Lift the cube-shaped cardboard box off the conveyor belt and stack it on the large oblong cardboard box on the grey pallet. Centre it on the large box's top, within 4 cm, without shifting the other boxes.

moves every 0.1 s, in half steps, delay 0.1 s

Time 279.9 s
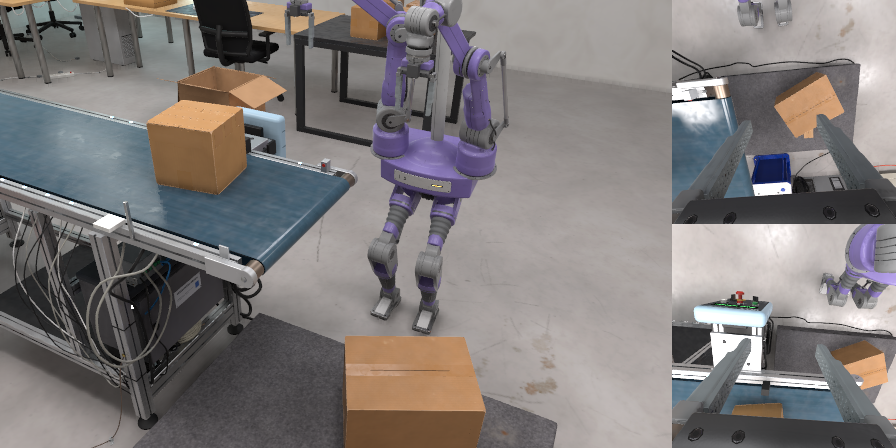C532 R471630750500600500589500455080e560612747 L558642619500600500589500455080e612624686

hold
R486504496498504501500 L487506497500502503500
R466510487497510505500 L470514491498504507500
R440516477492516509500 L443524485495506512500
R415522469487522513500 L422534481494508518500
R403526464483526514500 L411538480494510521500
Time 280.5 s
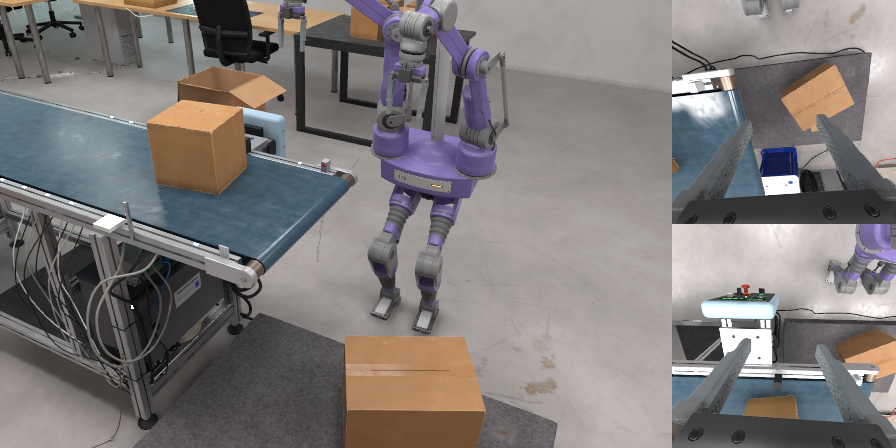C532 R461633746495600496585502447080e557612748 L549646616493600498588505452080e611624686

R403528461483526514500 L409536482492510522500
R404526460483528514500 L411534483491508520500
R406526459480528514500 L413534486491508520500
R409526459479528512500 L413532489494508521500
R412526459481528511500 L416528492494508521500
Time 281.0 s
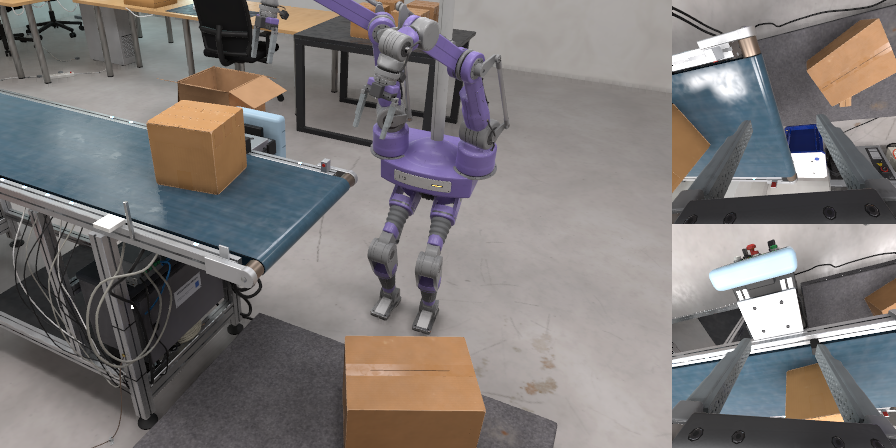C532 R435641735480596483568501426080e544614749 L524656612474596492581517444080e608626686

R413526458479528509500 L418526492493508519500
R417526457479528509500 L421526495493506519500
R420524457478526508500 L421526498494506521500
R425524456475526508500 L422524500494506521500
R426526458475526505500 L425522500493504519500
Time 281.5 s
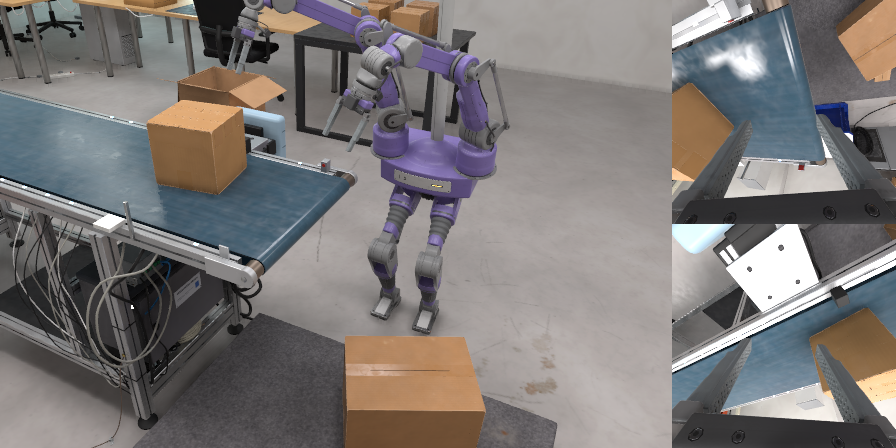C532 R414647724468591472549490413080e532617748 L504662610458590489574527438080e603629685

R427526456475526505500 L426520502493504519500
R432526455474526503500 L427520503493504519500
R437526456476524502500 L431518505494504518500
R440526453474524500500 L433516506494504518500
R442528452473524499500 L433518506494504518500
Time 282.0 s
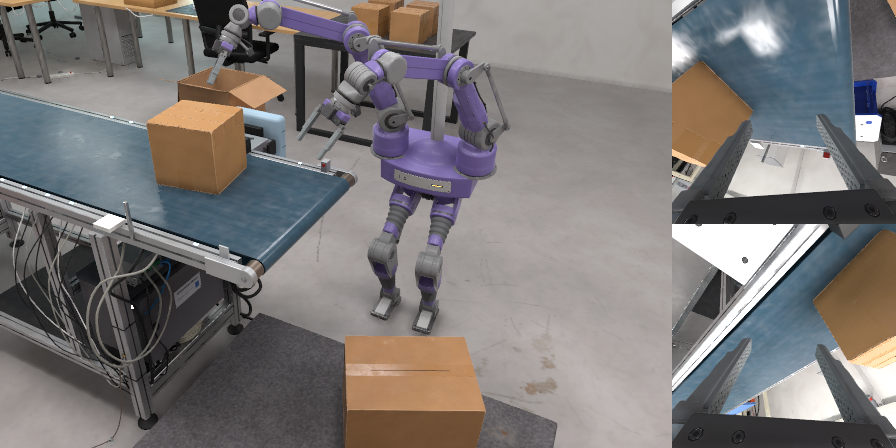C532 R393655711457581460525468408080e522621747 L482668611441579485565536432080e599631685

R446528454473522499500 L435516510494502518500
R450528453473522496500 L436514511494502518500
R453530453472522495500 L439514511494502518500
R456530453472520495500 L442516512494502518500
R462530451471518493500 L443514513494500518500
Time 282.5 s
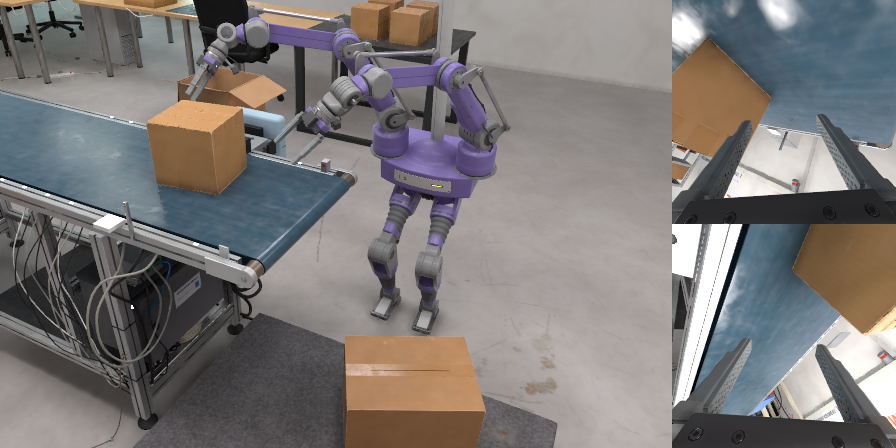C532 R379663697450571450504444417080e513627745 L464673614428567482557542429080e594634685

R465532451472518492500 L446512513496500517500
R468532449471518490500 L449512517494500515500
R474534446471518487500 L452514517494500515500
R478534448471516487500 L454514517496500517500
R481534446471514487500 L456512519496498517500
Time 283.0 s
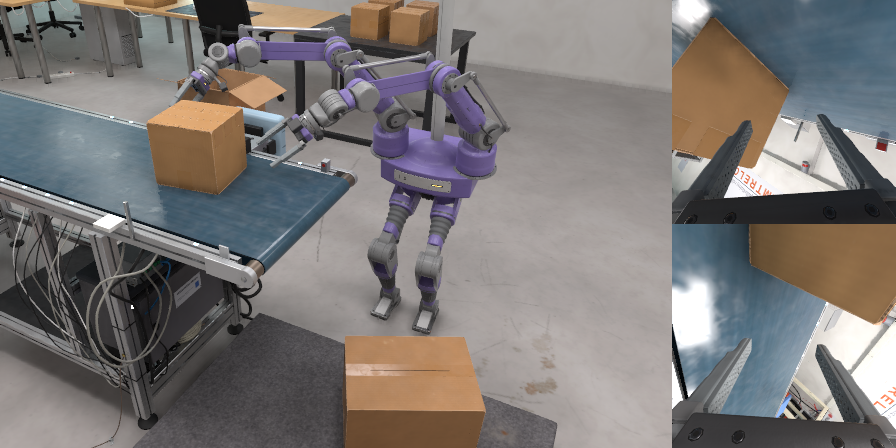C532 R370672683447561441484425436080e505634742 L450677618419554479550546427080e590637685

R485532450473512486500 L460510518494498515500
R491528455477510485500 L467510514496498514500
R496522464483508488500 L476508512498500510500
R498516473488506492500 L484504508498500507500
R499510486492502496500 L491502505
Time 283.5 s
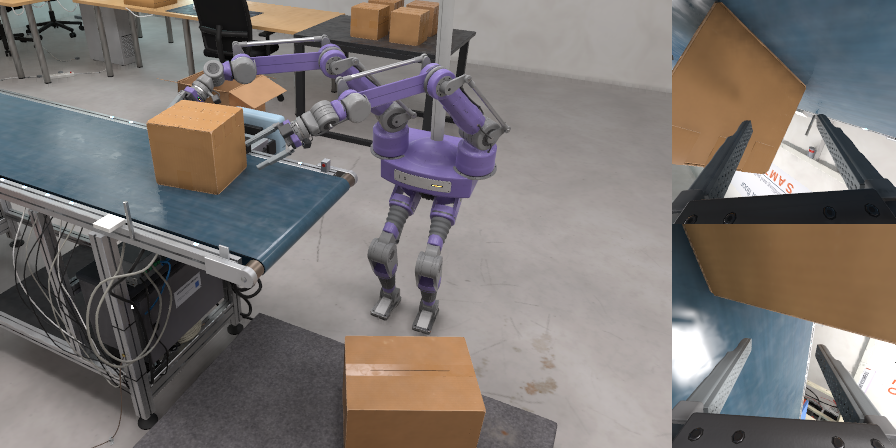C532 R367680671448555434468416456080e500640738 L440679622413543476545549425080e586640686

R501504494
R500500500500500500500
L500500500
hold
R511500488 L483502504
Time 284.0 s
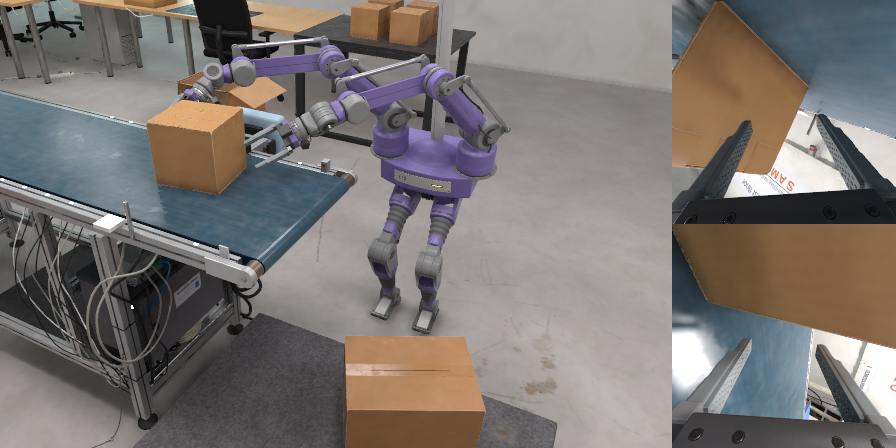C532 R367681670448553433467415458080e500641738 L440680622413542476544549425080e585640686

R526502468 L458502509
R532502463 L451502510498500501500
R527502473 L461502512
R523500481 L473500515
R521500485 L480500514
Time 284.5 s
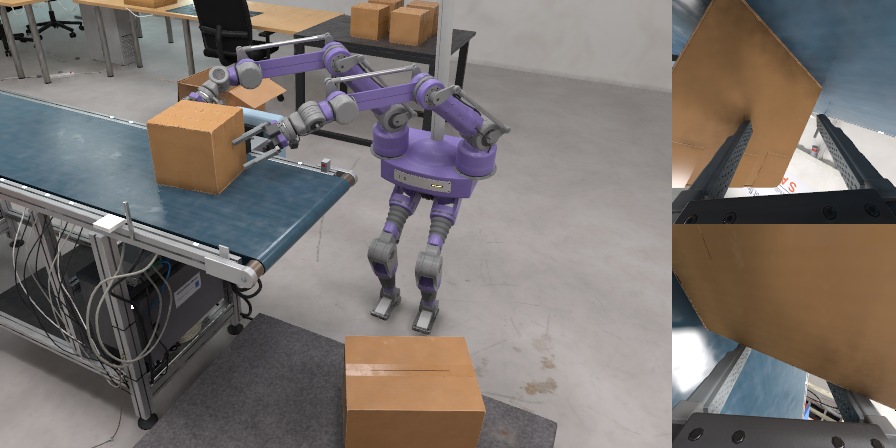C532 R373681663448553434467415458080e504637736 L430680624412542475544549425079e578648686

R519500482 L481500518
hold
hold
R514498483 L484498518
R514486483 L484486518
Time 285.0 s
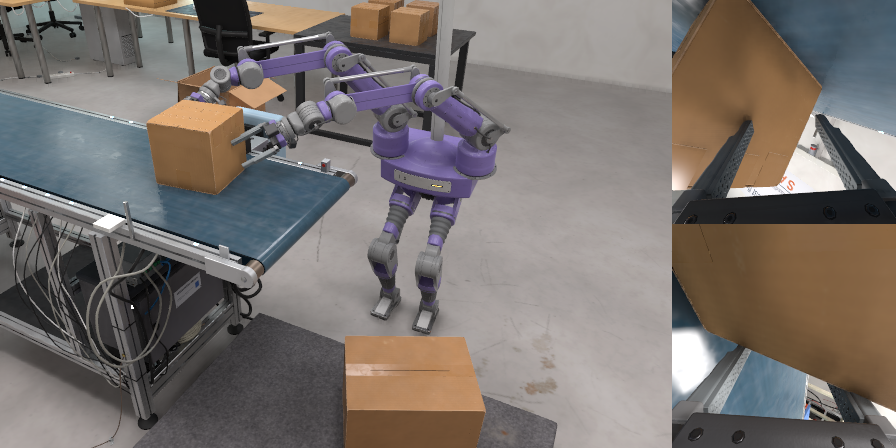C532 R374681663448554433467416458080e505636736 L429680624413541474545549426077e577649686

R514470483 L485472520
R516456484 L488456523
R516448484 L487448521
R514452483 L487452521
R512462483 L485462523
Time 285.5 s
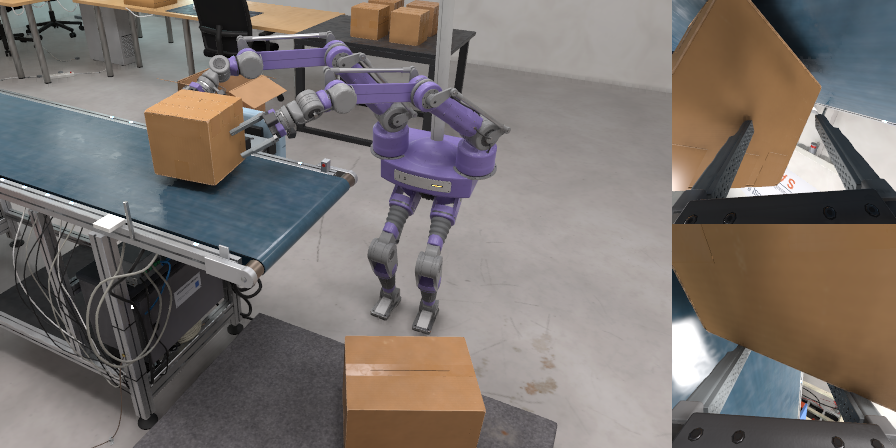C532 R374671663448554433467416457080e505636736 L429670624413542474546549426077e576650686

R513478484 L485478523
hold
R514496483 L485498520
hold
hold
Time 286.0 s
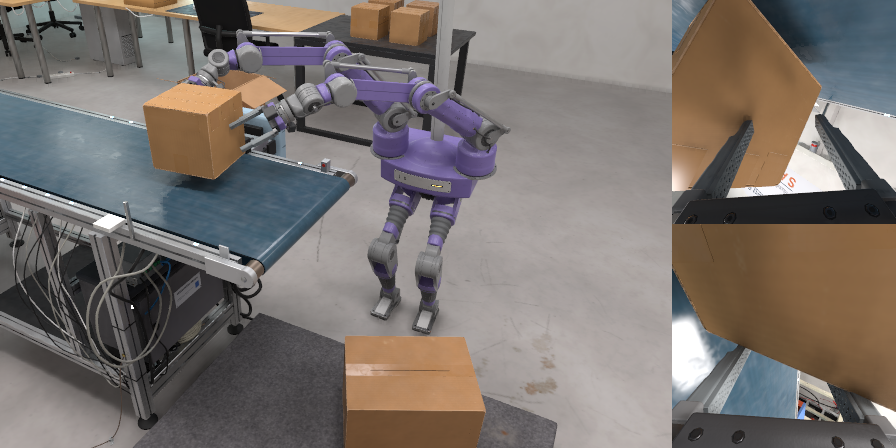C532 R374668663448554433467416457080e505636736 L429666624413542474546549426077e575652686

R531496469 L505496506499502498500
R550492451 L528492490499500498500
R575486430498500501500 L554488474500500500500
R591484419498498501500 L572484461499498498500
R599484416 L578484456500498497500
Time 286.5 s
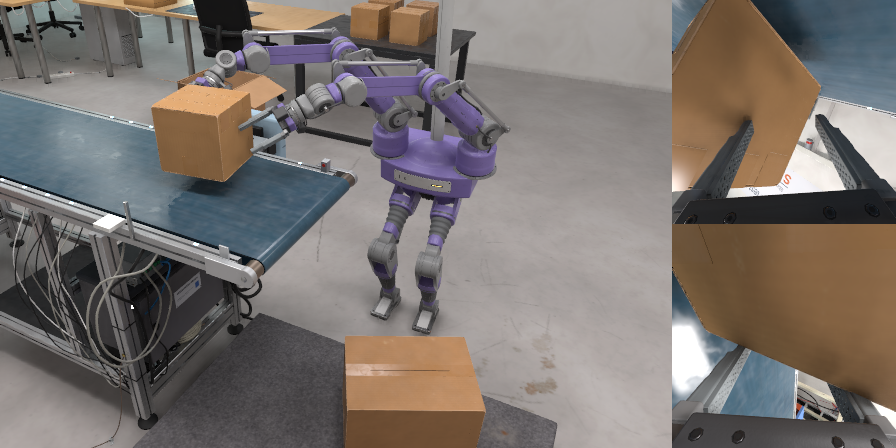C532 R383666654449554433467416457080e511632735 L440665617414542472548549427077e582644686

R599482418500498500500 L578482456500498497500
R599482418500496500500 L579482458499496498500
R601482421 L581482459499496498500
R602482423498498501500 L581484459500498497500
R604482424498496501500 L583484460500498497500
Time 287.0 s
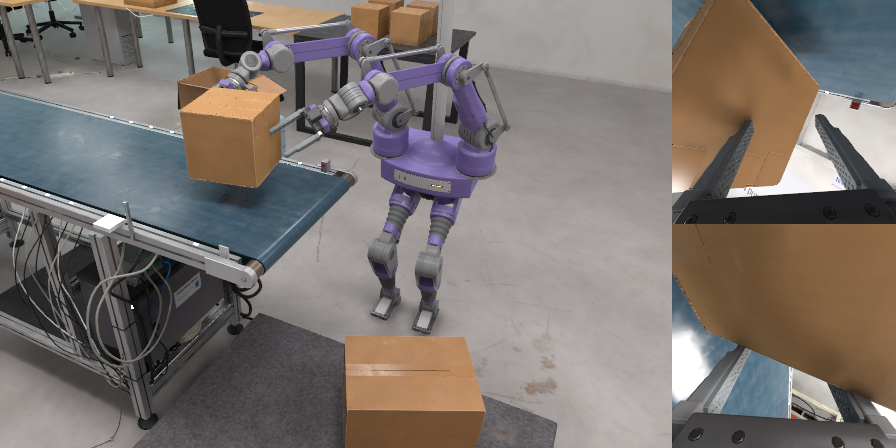C532 R404662638451554432468416456080e525624733 L463661602416543466553548430077e598631686

R602484426498496501500 L583486460499498498500
R603486427498496501500 L583486462499496498500
R605488429500496500500 L585488461500496500500
R605488429500496500500 L586490463502498499500
R603490430498496501500 L586492463500498497500
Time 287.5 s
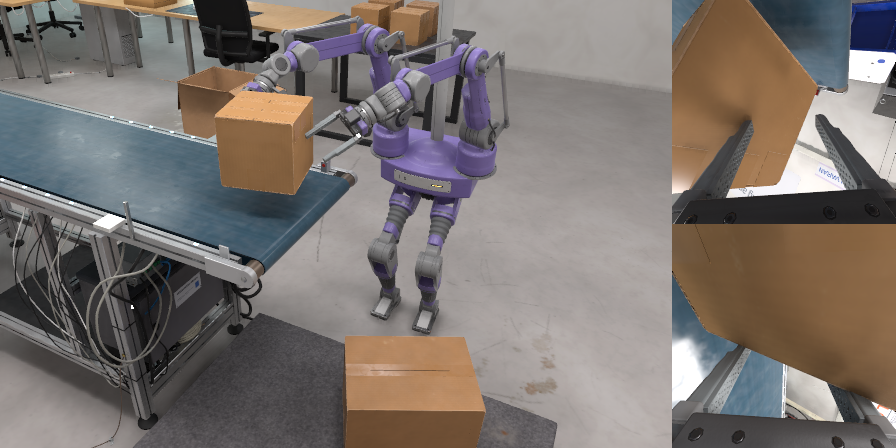C532 R429658620454554430470416455080e535620733 L489657588419544461557547433077e611624688

R604494432498494501500 L586494463499496498500
R606498433498494501500 L586498463500496500500
R606500433498496501500 L587502464500498500500
R607504432498496501500 L589506463500498500500
R607510435498496501500 L587510464500496500500
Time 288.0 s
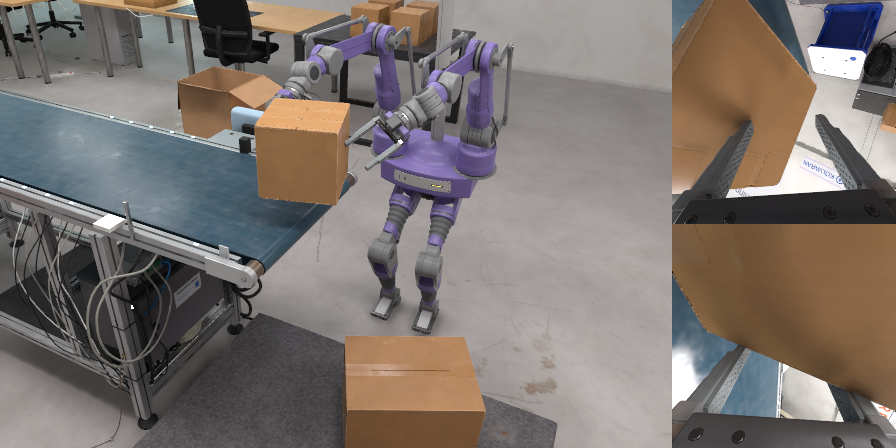C532 R457658602458554427473416454080e542618733 L519656573422545456562546436077e620620690

R605514436498494501500 L586516465502496499500
R604518437498494501500 L584520467500496497500
R604526437498496501500 L583528468500496500500
R604532440498496501500 L581534469500498500500
R602538441498496501500 L577540470500498500500
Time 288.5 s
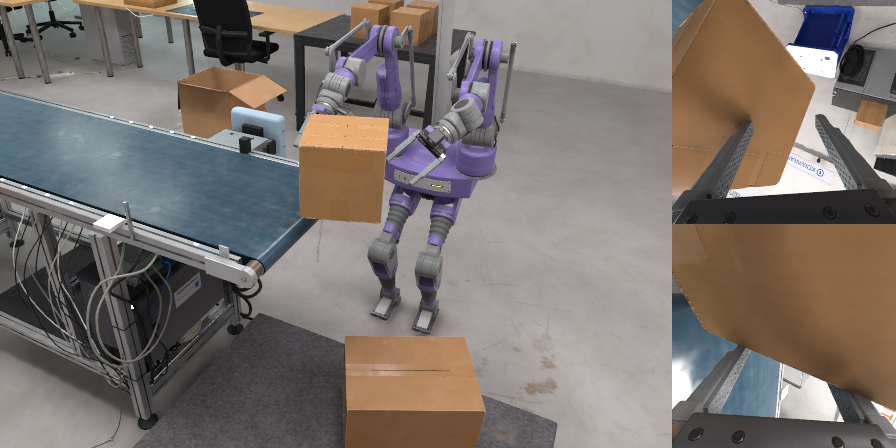C532 R480663588461554425475416452080e545619730 L544661562426546451567545441077e625619690

R599546444500496500500 L572548471500498500500
R595554445500496500500 L569556474500498500500
R592560448498496501500 L565562475500498497500
R588568453498496501500 L560568479500498497500
R584574457 L553576482500498500500
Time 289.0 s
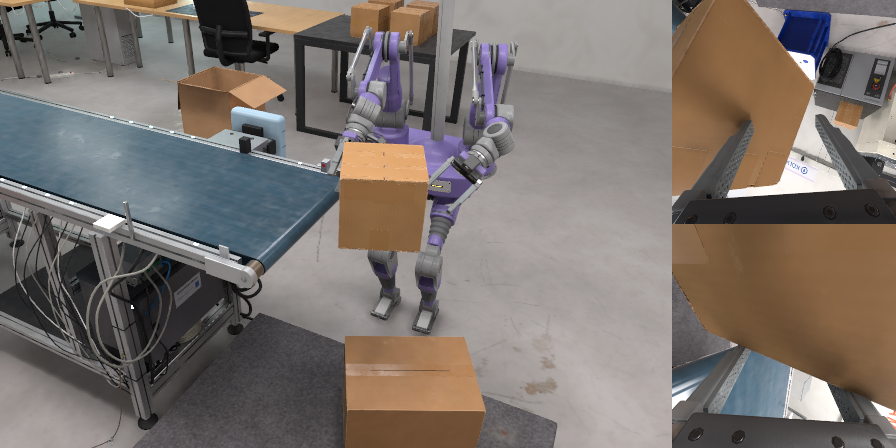C532 R504679574465554424477416451080e547622722 L570677551430547447571544445077e628621685

R579580458498498501500 L547582485500500500500
R575586462498496501500 L543588486500500500500
R570590465 L535592489500500500500
R564594470 L529594491502502499500
R561598473500498500500 L523598494502502499500
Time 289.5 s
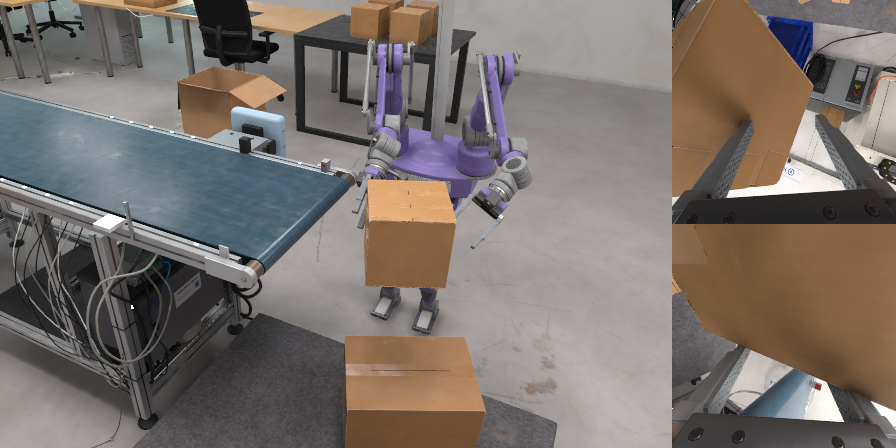C532 R520703565467554423479416451080e549629711 L586701545432547444574543448077e630626675

R556600477 L517602496
R552602481 L513602500500502500500
R547602485498500501500 L508604501499502498500
R544604487 L503606503500504497500
R541606490 L500606503
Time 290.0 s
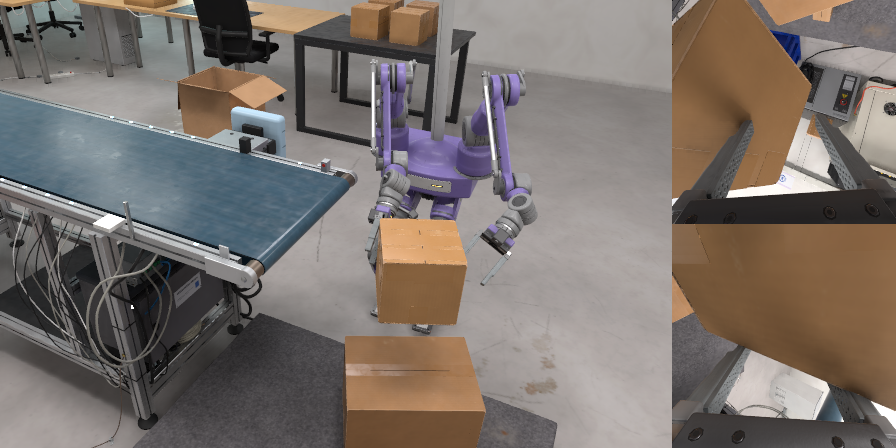C532 R529731561468554422480416450080e551642697 L596729542435548442576542450077e633638661

R538606492 L497608505
R536606493 L492608506500506500500
R533608496 L489608509500508497500
R530606499 L486606511
R527592501 L483594511
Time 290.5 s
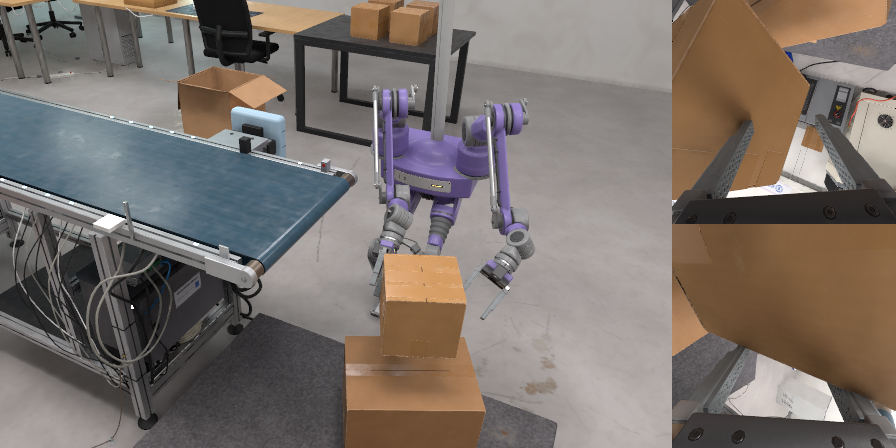C532 R534761561468554422479416450080e553659685 L600759540435550442576540449077e635656647

R525578502 L481578511500508500500
R524558501 L479560512
R520540499 L477542514
R520520496 L476522512
R519506495
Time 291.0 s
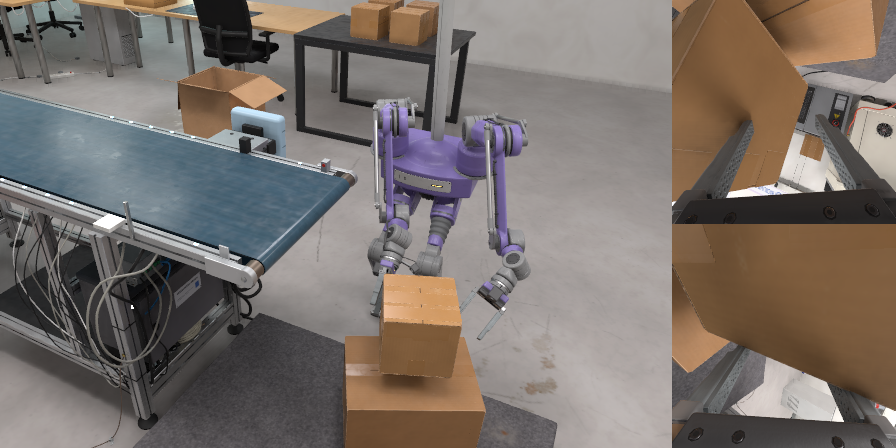C532 R535778563468554422480416450080e554674680 L600776541435550443576540449077e636672641

hold
R518496493498500501500
hold
R519500492 L478502511
R519518492 L477520514
R518540493 L476540515
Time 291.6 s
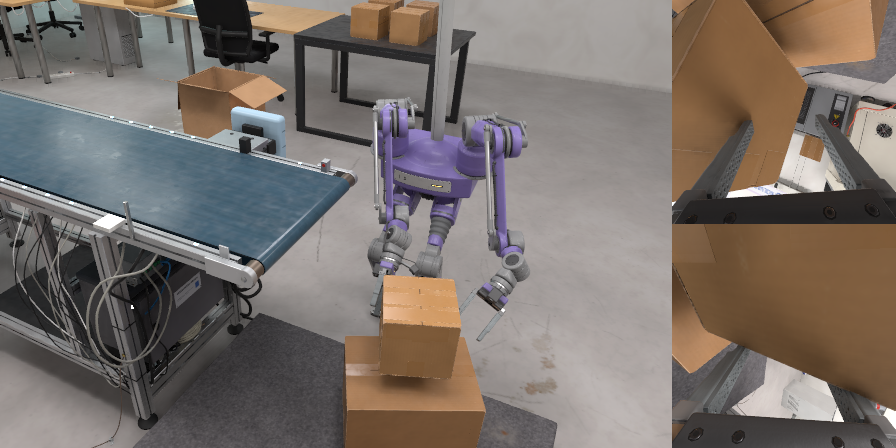C532 R535779563468554422480416450080e554674680 L600777541435550443576540449077e636673641

R518562493 L475562513
R519572495 L475574513
R519562495 L476564512
R521546493 L476548512
R521534493 L476534512
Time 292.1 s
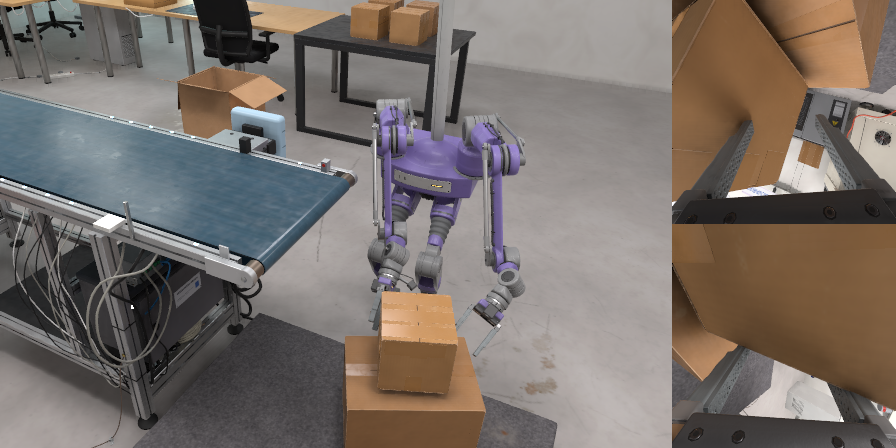C532 R535796564468554422480416450080e554688677 L600794541435550443576540449077e636686638

R521524493 L475524510
R519512492 L475514510
hold
R519502492
hold
R518502493 L478504508
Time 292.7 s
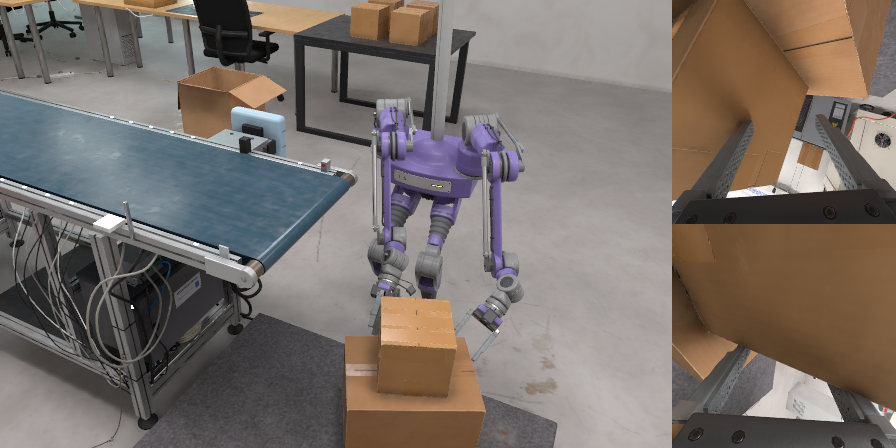C532 R535800564468553422480415451080e554694677 L600798542435549443576541449077e636692637

R509500498 L485504504
R498500504 L497502500
R483496514 L516500500
R472488526 L535492502500504497500
R469468547 L556472508
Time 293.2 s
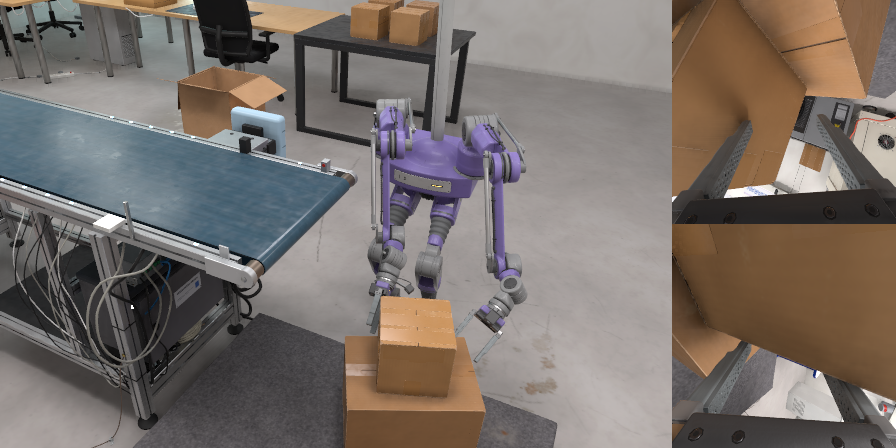C532 R533800566468553422480415451080e553693677 L603798541433550445574541447080e638693637

R475450564500500500500 L567456518
R489440571 L563448523
R501436570 L552446525
R508434569 L544446525
R511436566 L539446525
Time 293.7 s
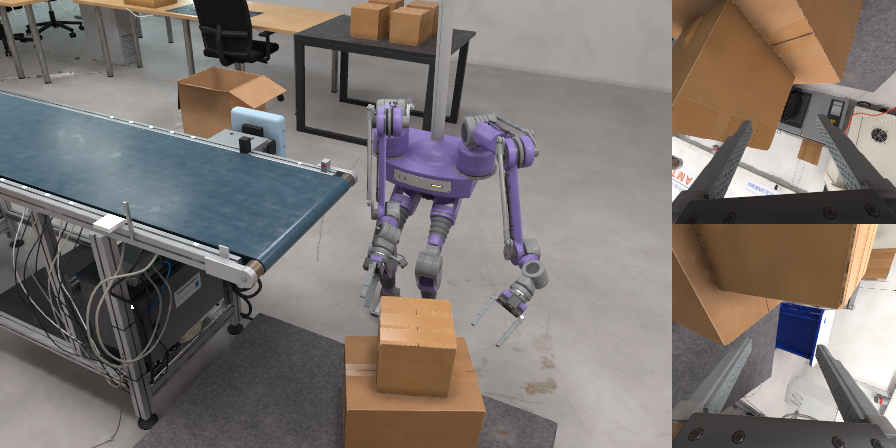C532 R529786582468553422480415451080e549674680 L617787546433550445574540446080e646681639

R512446555 L531452521
R510458541 L522464518
R507478521 L512482508
R502494506 L504494502
hold
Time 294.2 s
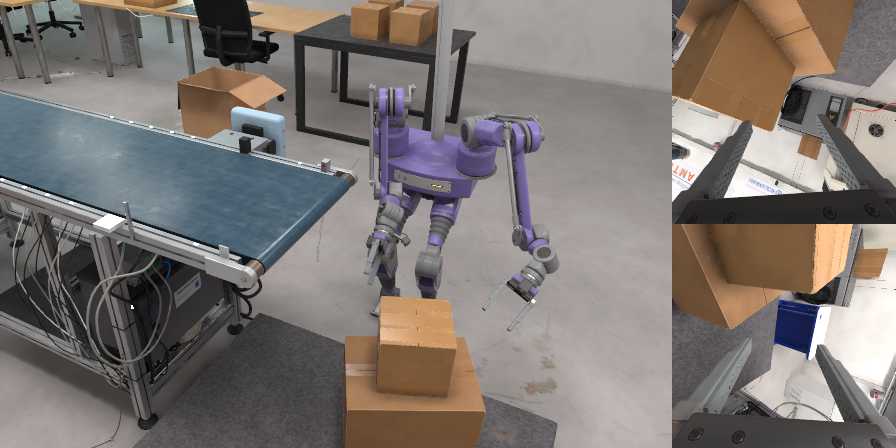C532 R532774595468553422480415451080e550659686 L625776551433550445574540446080e649670642

hold
hold
hold
hold
hold
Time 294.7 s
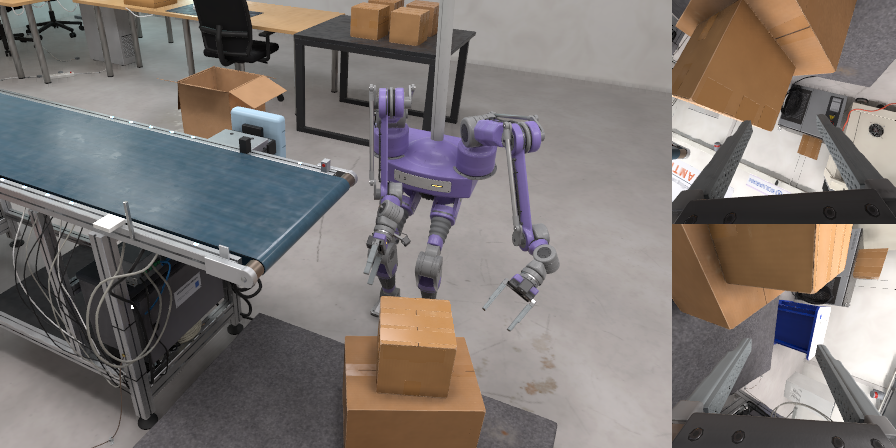C532 R532774595468553422480415451080e550659686 L625776551433550445574540446080e649669642

hold
hold
hold
hold
hold
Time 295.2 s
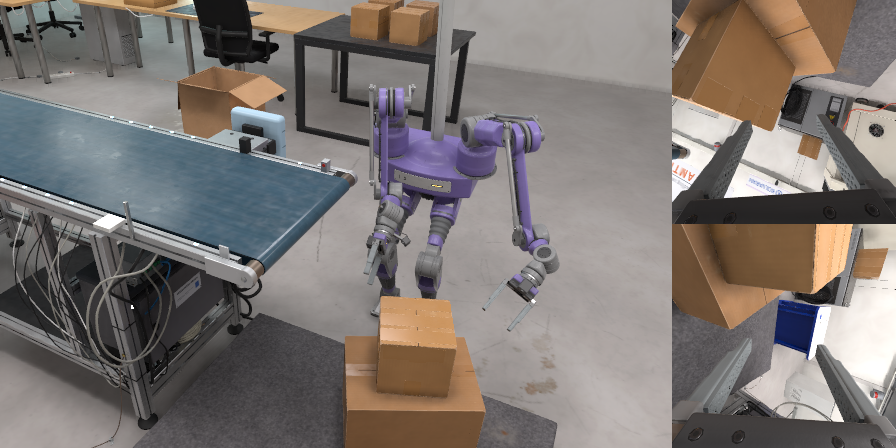C532 R532774595468553422480415451080e550659686 L625776551433550445574540446080e649669642

done
